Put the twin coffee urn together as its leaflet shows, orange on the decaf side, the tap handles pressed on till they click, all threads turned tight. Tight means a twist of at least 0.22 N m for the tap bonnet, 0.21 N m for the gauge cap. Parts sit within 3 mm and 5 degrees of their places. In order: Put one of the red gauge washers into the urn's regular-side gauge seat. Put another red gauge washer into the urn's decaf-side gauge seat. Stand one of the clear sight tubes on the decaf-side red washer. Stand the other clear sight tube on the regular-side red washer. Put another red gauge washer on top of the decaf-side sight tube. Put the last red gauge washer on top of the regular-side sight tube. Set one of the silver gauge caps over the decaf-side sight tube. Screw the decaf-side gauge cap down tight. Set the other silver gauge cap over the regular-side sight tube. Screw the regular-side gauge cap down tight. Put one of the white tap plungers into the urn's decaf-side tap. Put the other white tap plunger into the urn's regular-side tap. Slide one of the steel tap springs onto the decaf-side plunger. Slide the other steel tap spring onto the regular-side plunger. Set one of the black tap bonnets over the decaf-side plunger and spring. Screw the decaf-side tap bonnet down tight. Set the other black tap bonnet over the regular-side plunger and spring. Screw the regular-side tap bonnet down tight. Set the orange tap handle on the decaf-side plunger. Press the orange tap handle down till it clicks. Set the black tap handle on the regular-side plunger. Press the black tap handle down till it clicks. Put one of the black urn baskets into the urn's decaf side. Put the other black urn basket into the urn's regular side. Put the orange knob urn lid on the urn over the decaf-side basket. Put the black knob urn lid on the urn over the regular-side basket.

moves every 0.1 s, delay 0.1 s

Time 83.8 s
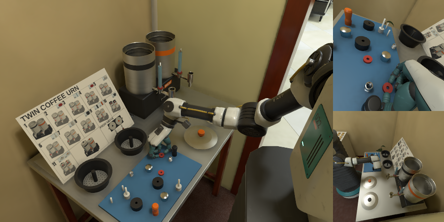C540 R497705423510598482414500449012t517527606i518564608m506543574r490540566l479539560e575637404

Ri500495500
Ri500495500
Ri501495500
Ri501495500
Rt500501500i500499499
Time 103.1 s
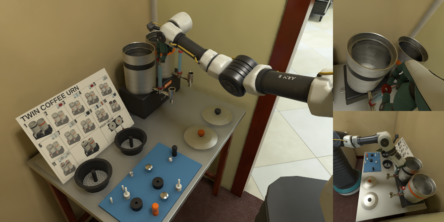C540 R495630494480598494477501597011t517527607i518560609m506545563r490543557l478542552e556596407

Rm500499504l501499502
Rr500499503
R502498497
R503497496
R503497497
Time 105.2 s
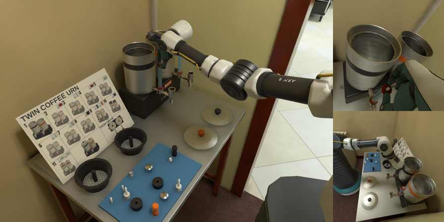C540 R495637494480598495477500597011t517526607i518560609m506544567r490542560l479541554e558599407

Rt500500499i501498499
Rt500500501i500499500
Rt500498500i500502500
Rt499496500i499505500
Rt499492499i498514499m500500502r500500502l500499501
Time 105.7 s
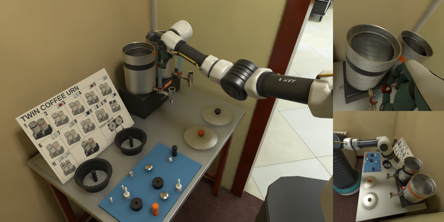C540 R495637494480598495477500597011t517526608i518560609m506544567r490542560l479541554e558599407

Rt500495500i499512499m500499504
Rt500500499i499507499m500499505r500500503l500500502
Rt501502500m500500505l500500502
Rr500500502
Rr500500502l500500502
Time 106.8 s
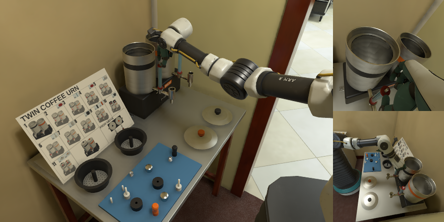C540 R495633494480598495477500597021t517521607i517572608m506544574r490541565l478540559e558599407

R521489485
R523497484
R519500486
R510500491
hold
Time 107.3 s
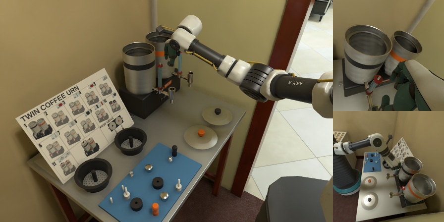C540 R504630489480598496477500597022t517521607i517572608m506544574r490540566l479539559e574604411

hold
hold
hold
hold
R502498499
hold
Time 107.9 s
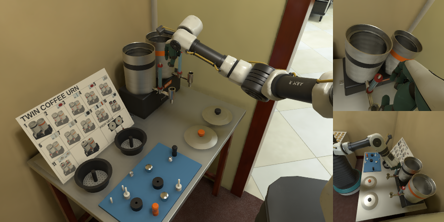C540 R504631488480598495477500597022t517521607i517572608m506544574r490540566l479539559e576604411

hold
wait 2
Rt500498504i500503506m500500505
Rt501490513i501514515m499502521
Rt501478517i504526517m498522543
Rt500471512i504525510m500555545
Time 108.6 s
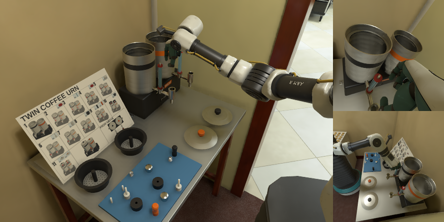C540 R504631489480598495477500597031t517516615i517581619m506543587r490540566l479539559e576604411

Rt500476504i505516502m501554530
Rt498487499i504506500m502541509
Rt498495499i503505499m501518500
hold
hold
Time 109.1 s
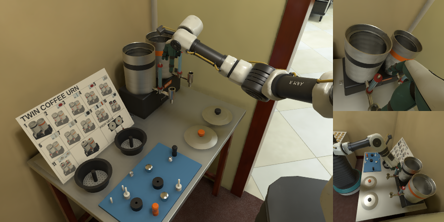C540 R504631489480598495477500597096t516488623i523605625m506604626r490540566l479539559e576604411

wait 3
R501490496t499512501i500490501m500493499
R501482490500499500500t499516501i500485501m500489499
R500481476501495500500t500515501i500486501m500488500
R500490460501490499500t500512500i500489500m500487501
R499504445501485498500t500514500i500489500m500487501
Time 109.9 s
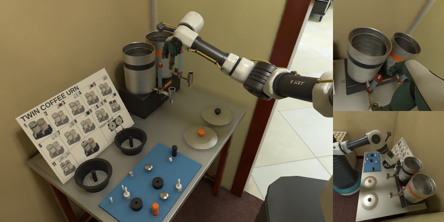C540 R504626485480598495475500597077t515502624i523592625m506596625r490540566l479539559e579604413

R499516437501480497500t500514500i500489500m500488500
R498526433500476497500t500511500i500489500m500488500
R498529434500473497500t500503500i500495500m500493500
R497532434501471497500t500502500i500495500m500495500
R496532435502469497500
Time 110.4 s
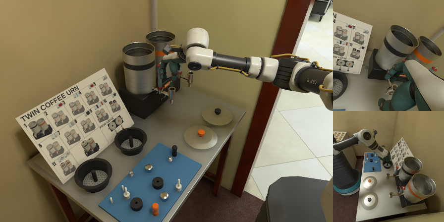C540 R503634457487599492445499583044t515518624i523577626m506578626r490540566l479539559e601599416

R496532436502468497500t501511498i500493499m500494498r500501498l500500498
R496532436502468498500t500504499i500497499m500497499r499500500l500501500
R497533435502467498500t501512498i500493499m500493499r500501498l500500498
R497533435503468498500t499495501i501503500m500501501r500500501l500500501
R497531435504469499500
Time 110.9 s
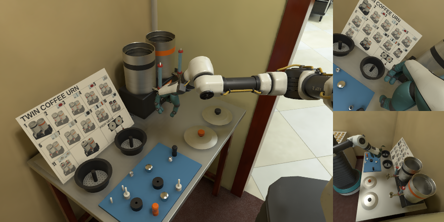C540 R502651426496600492410500544031t515525623i523571625m506572624r490540565l479539559e607608411

R497531435504470499500
R497533436503471499500
R497534437503473500500
R498537439503476500500
R498539443503480500500
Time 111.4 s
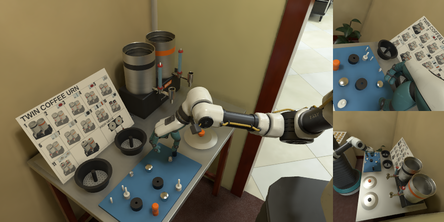C540 R501667395500600497400500496039t515520624i524574625m506574625r490540566l479539559e603635387

R498543451502485500500
R499543461501491500500
R500538475
R500527487
R500515496
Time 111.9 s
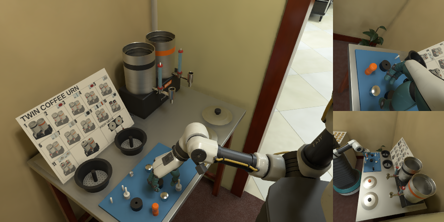C540 R501687374500600500404500474039t514520624i524574625m506574625r490540566l479539559e598647359

hold
hold
hold
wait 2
R499499499
R498499499
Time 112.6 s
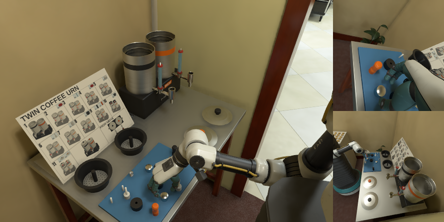C540 R501691373500600500403500474039t514520624i524574625m506574625r490540566l479539559e599648356

hold
hold
hold
R499507500
R499514500
R500519500
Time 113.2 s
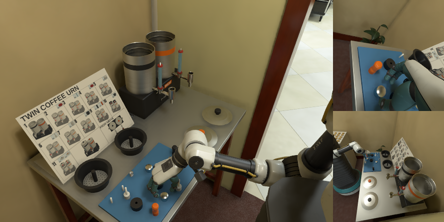C540 R500693373500600500403500474039t514520624i524574625m506574625r490540566l479539559e598648356

R500518499
R500512499
hold
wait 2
Rt501506500i500496500m500495500
hold
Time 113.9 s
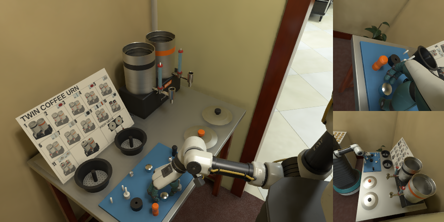C540 R500699373500600500403500474039t514520624i524574625m506574625r490540566l479539559e597648355

Rm500495500
Rt500504500i500496500m500495500
Rt500504500m500495500
Ri500496500m500495500
Rt500504500i500496500m500495500
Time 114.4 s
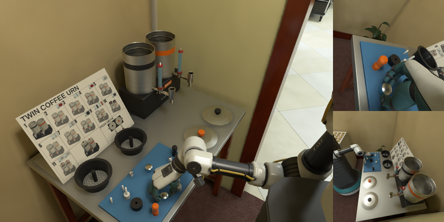C540 R500699373500600500403500474025t515527624i524568625m506566625r490540566l479539559e597648355

Rt500499500m500500499
Ri499496501
Rt500506499i499499500m500496499
Rt501514496i499496498m500492498r500500498l500500498
Ri499496498r500500497l501500497
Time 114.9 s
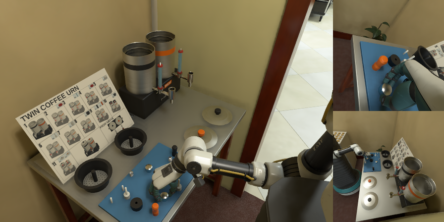C540 R500699373500600500403500474022t515527625i524565626m506564625r490540566l479539559e597648355

Rt501515496i499494498m500493497
Ri499493498m500492497r500500497l501501497
Rr500500497
Rt500514496l500500498
Rr500500497l500500498
R500497499
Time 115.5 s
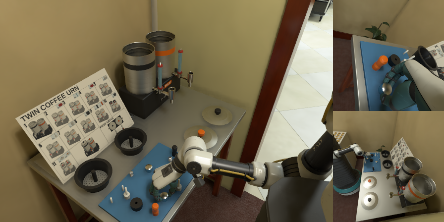C540 R500699373500600500403500474020t516529624i524565625m507563625r490540561l479540555e598648355

R500490499i499494499r500501497l500501498
R500479501500501500500
R501463508500507500500
R503451518500514500500i499494498m499491496r499501498l500501499
R506449535500521500500
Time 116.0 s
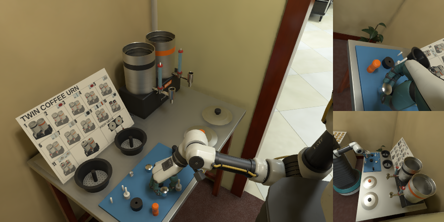C540 R501690375500600500402500479020t515529624i524565625m507563625r491541558l479541552e598648357

R508454549500526500500t501516495i499493498m499490496l500501499
R509460558500529500500t501519494i499492498m500490496r500502499
R509463560500529500500m500489496
R509466558500525500500
R507469552500519500500t501520493i498491497
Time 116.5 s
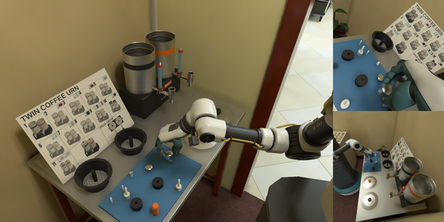C540 R505670401500600500403500523019t516530624i524564625m506563625r490543556l478542551e605639380

R506475540501511500500m499489495
R504483527
R502490513t500513496i499495498m500491496
R500495504500501500500
hold
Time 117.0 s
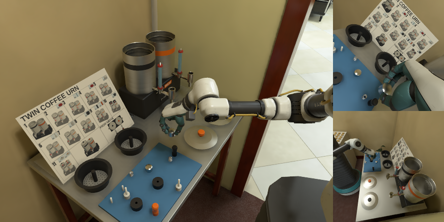C540 R507661416500600500407500536019t515529624i523565625m506563625r490543556l478542551e610621401

Rm500492497
hold
B500498500
B501491500
R500499500 B503481500
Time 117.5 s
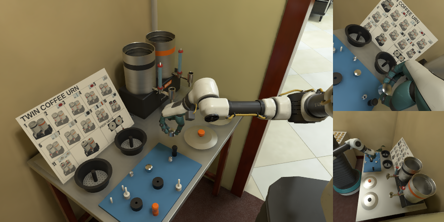C540 R507661416500600500407500537020t515529624i523565625m506563625r490543556l478542551e610621401

B505471500
B506463500
B507456500
B507453500
B508451500
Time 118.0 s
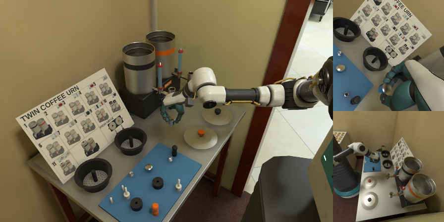C540 R508661435500600500407500537020t515529624i524565625m506563625r490543556l478542551e611621417

B507453500
B507456499
Rt499514496i500495499m500491496 B506462499
B505469500
B503479500
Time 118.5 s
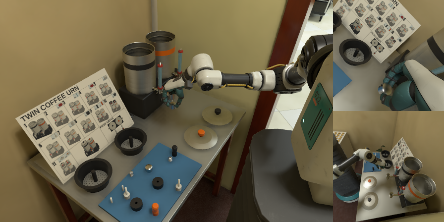C540 R509661459500600500407500537020t515529624i524565625m506563625r490543556l478542551e612621441

B502488500
hold
Rt500515496m499490495
Rm499489495
Rt501516496i499495499
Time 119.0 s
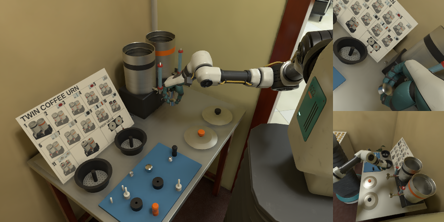C540 R509660462500600500407500537020t515529624i524564625m506563625r490543556l478542551e612622447

hold
Rt501517495
Ri499494498
Rt501518495
Rm500489495
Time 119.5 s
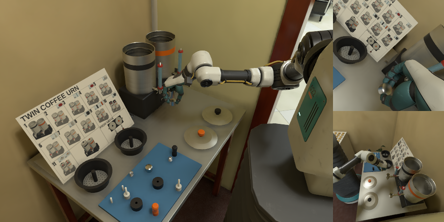C540 R509661463500600500407500537019t515529624i524564625m506563625r490543556l478542551e612621447

Rt501518494
Rt501519494m499488495
R500494499i498493498
R500485500500501500500
R499471501500504500500t501520493
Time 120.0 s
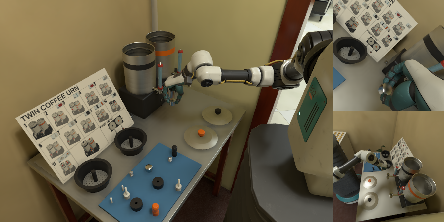C540 R509660463500600500407500537019t515529624i524564625m505563625r490543556l478542551e612620448

R498457502500508500500
R496446507500514500500
R493440515500518500500
R489447528500522500500
R487459541500523499500
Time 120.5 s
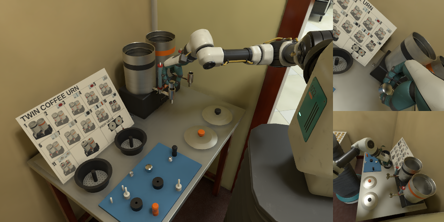C540 R508637467499600500416499555019t515530624i524564625m505563625r490543556l478542551e609604459

R490471551500525499500
R498479558500526499500
R508483562501527499500
R516486563501527500500
R522487562501525500500t500519494m500487494
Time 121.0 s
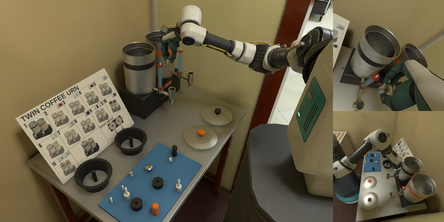C540 R506625494500600499447501585019t515530624i524564625m505563625r490543556l478542551e594609458

R525489561501522500500
R525492558501518500500
R522497553501513500500
R518502541501507499500
R512508527
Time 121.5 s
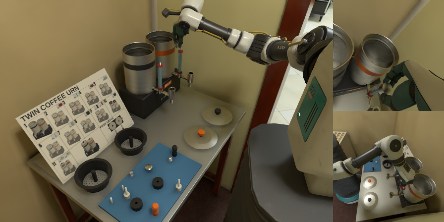C540 R517622522499600499476501597019t515530624i524564625m505563625r490543556l478542551e591601462

R507509513
R503505504501500500500
hold
hold
hold
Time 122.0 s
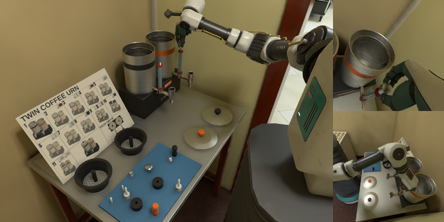C540 R519625528500600500477500597019t515530624i524564625m505563625r490543556l478542551e591601462

hold
R500500499
R500502499
R500503498
R501504498
R501505498
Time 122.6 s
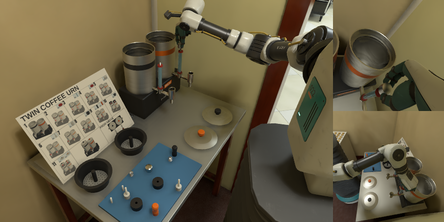C540 R519626528500600500477500597019t515530624i524564625m505563625r490543556l478542551e591601462

R501505499
R500505499
R500505499500501500500
R500503498500508500500
R500500498500517500500
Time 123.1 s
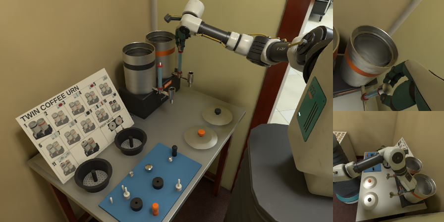C540 R519630528500600500478500598019t515529624i523564625m505562624r490543556l478542551e591603461

R500499499500528500500
R500500499500535500500
R500500499500539500500
R500499498500540500500
R500499498500537499500
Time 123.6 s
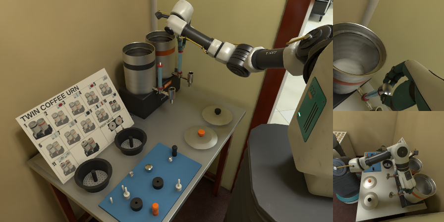C540 R519630528499600500529500596019t514529624i524563625m505562624r490543556l478542551e572608454

R500499498500533499500
R500499498500525499500
R500499498500517500500
R501499498501508500500
hold
